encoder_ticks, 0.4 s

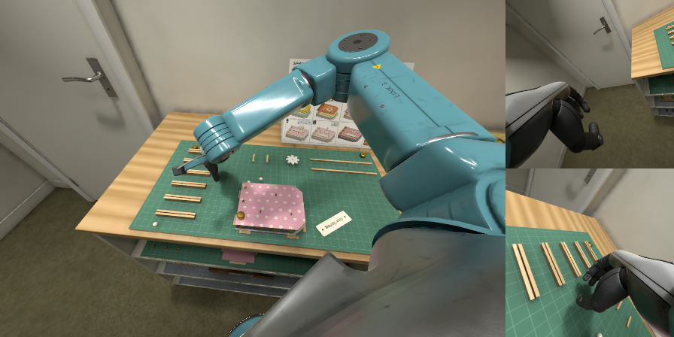R joints 113 39 -115 120 52 -78 106, 518 -171 66, 0 -1 -100, 96 -28 0, 29, tips 15 25 124, 24 69 126, 6 69 126. L joints 68 111 -23 125 106 -78 26, 362 417 307, 0 0 -100, -100 0 0, 13, tips 17 -27 107, 17 -67 108, 6 -44 74. Torso joints 235. Base. Head -37 47. Camera 162 -48 469, 54 -41 -73, -60 -80 0
3333,2488,744,3413,2640,1160,3252,29,15,25,124,24,69,126,6,69,126,2826,3310,1786,3473,3249,1162,2343,13,17,-27,107,17,-67,108,6,-44,74,235,0,0,2048,1628,2583

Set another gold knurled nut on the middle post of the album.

3314,2488,722,3146,2737,1507,2790,29,15,25,124,24,68,126,6,69,126,2827,3311,1778,3476,3246,1167,2343,13,17,-27,107,18,-67,108,6,-44,74,237,0,0,2048,1628,2583
